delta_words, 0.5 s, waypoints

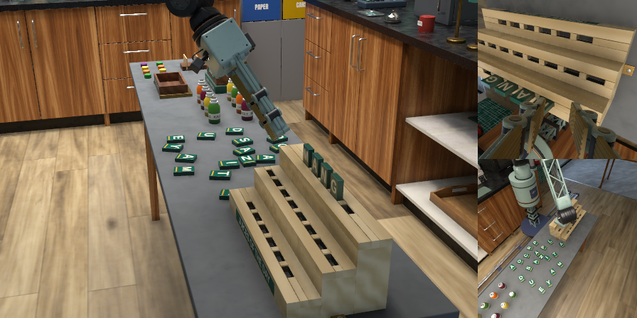R 71 435 1210, 54 77 -35, -13 49 86, 40. Camera 642, -1 39 92, 100 2 0

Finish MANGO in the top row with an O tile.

R down 31 away 186 tipnear 10 cw 4 tipleft 29
